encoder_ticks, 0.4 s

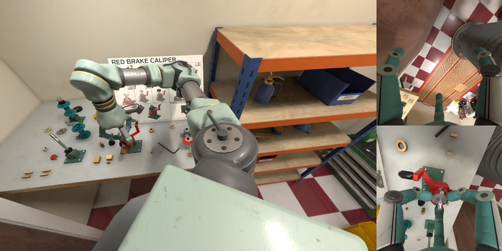R joints 78 59 -66 122 -135 132 94, 407 -298 88, -3 1 -100, -16 99 2, 25, tips 0 -23 131, 20 12 130, -14 8 128. L joints -9 118 29 124 -92 107 -81, 327 355 242, 0 0 -100, 0 -100 0, 142, tips 0 82 147, 71 -41 147, -71 -41 147. Torso joints 317. Base. Head -68 46. Camera 62 -82 503, 25 -64 -72, -93 -37 1
2934,2721,1295,3431,507,3554,3114,25,0,-23,131,20,12,130,-14,8,128,1947,3389,2376,3460,1006,3265,1126,142,0,82,147,71,-41,147,-71,-41,147,317,0,0,2048,1271,2570

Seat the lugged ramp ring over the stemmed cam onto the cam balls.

2933,2722,1295,3431,507,3554,3114,37,0,-28,133,22,13,132,-22,13,132,1947,3389,2376,3461,1007,3265,1126,142,0,82,147,71,-41,147,-71,-41,147,317,0,0,2048,1272,2570
